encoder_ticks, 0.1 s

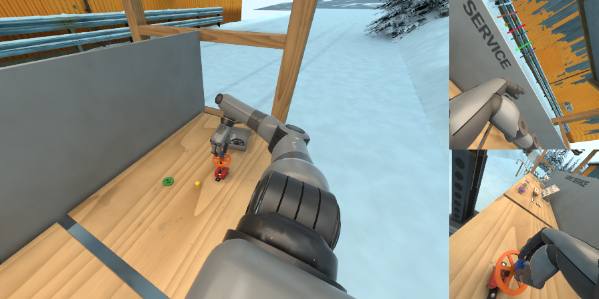R joints 5 72 4 63 106 -98 -101, 394 -610 158, 0 0 -100, 20 98 0, 19, tips 17 24 123, 25 60 125, 6 60 125, -14 43 57. L joints 10 61 35 121 98 -59 99, 533 320 628, 31 -95 10, -92 -27 30, 96, tips 17 13 122, 29 -106 123, 6 -107 125, -18 -107 121. Torso joints 782. Base. Head -62 41. Camera 90 -75 706, 36 -67 -65, -88 -47 0
2104,2868,2094,2762,3257,934,895,19,17,24,123,25,60,125,6,60,125,-14,43,57,2164,2745,2449,3429,3162,1377,3169,96,17,13,122,29,-106,123,6,-107,125,-18,-107,121,782,0,0,2048,1346,2509

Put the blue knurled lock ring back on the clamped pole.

2106,2860,2088,2757,3249,940,887,4,19,47,117,24,50,121,6,49,119,-13,43,56,2164,2745,2449,3430,3162,1377,3169,96,17,13,122,29,-106,124,6,-107,125,-18,-107,121,782,0,0,2048,1346,2509
